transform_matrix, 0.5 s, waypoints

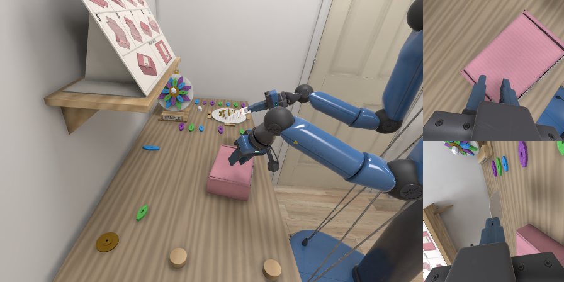R 559 -260 189, 90 4 -43, -43 -2 -90, 0. L 586 59 135, 39 -31 -86, -82 -55 -17, 28. Base. Camera 594 670 576, 12 -84 -53, -98 -18 7
right matrix: 0.048 -0.425 0.904 0.559 -0.999 -0.024 0.042 -0.260 0.004 -0.905 -0.426 0.189; gripper: 0.000
left matrix: 0.421 -0.817 0.394 0.586 -0.776 -0.549 -0.311 0.059 0.471 -0.174 -0.865 0.135; gripper: 0.028
base: 0.000 0.000 0.000

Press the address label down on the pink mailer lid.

right matrix: -0.007 -0.422 0.907 0.556 -1.000 0.002 -0.007 -0.145 0.001 -0.907 -0.422 0.174
left matrix: 0.050 -0.957 0.284 0.622 -0.992 -0.080 -0.095 0.047 0.114 -0.277 -0.954 0.140
